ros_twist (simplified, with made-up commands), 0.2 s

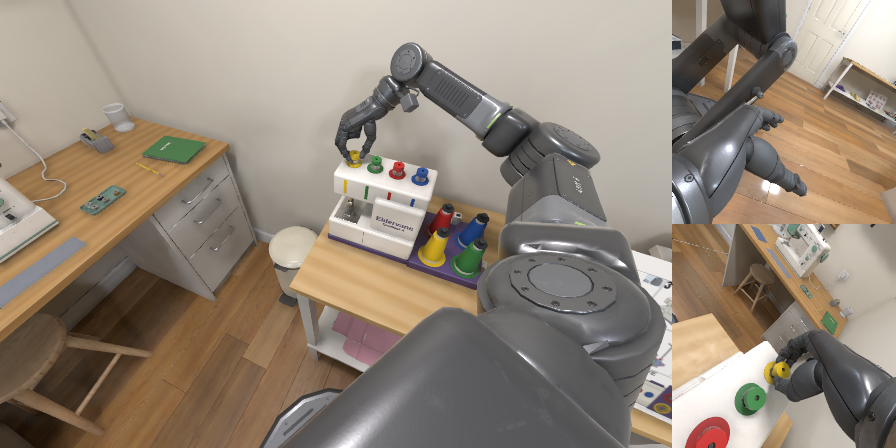R 482 -436 1022, -1 -1 -100, 60 80 -1, 17, tips 15 32 124, 24 64 125, 6 64 125, -10 40 63, -21 39 57. L -82 334 540, -77 44 -47, 51 86 -3, 96, tips 15 12 123, 21 -106 124, 4 -106 125, -13 -107 122, -28 -104 102. Base. Head -37 49. Camera 60 -49 1419, 51 -40 -76, -61 -80 1

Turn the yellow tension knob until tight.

right_twist: {linear: {x: -0.006, y: 0.000, z: 0.000}, angular: {x: 0.02, y: -0.02, z: -1.74}}
right_gripper: {position: 0.002}
right_thumb: {thumb_x: -0.002, thumb_y: 0.000, thumb_z: 0.004}
right_index: {index_x: 0.000, index_y: -0.005, index_z: -0.003}
right_middle: {middle_x: 0.000, middle_y: 0.000, middle_z: 0.000}
right_ring: {ring_x: 0.000, ring_y: 0.000, ring_z: -0.005}
right_little: {little_x: 0.000, little_y: 0.003, little_z: -0.005}
left_twist: {linear: {x: 0.000, y: 0.000, z: 0.000}, angular: {x: 0.00, y: 0.00, z: 0.00}}
left_gripper: {position: 0.096}
left_thumb: {thumb_x: 0.000, thumb_y: 0.000, thumb_z: 0.000}
left_index: {index_x: 0.000, index_y: 0.000, index_z: 0.000}
left_middle: {middle_x: 0.000, middle_y: 0.000, middle_z: 0.000}
left_ring: {ring_x: 0.000, ring_y: 0.000, ring_z: 0.000}
left_little: {little_x: 0.000, little_y: 0.000, little_z: 0.000}
cmd_vel: {linear: {x: 0.000, y: 0.000}, angular: {z: 0.00}}
head: {pan: 0.00, tilt: 0.00}
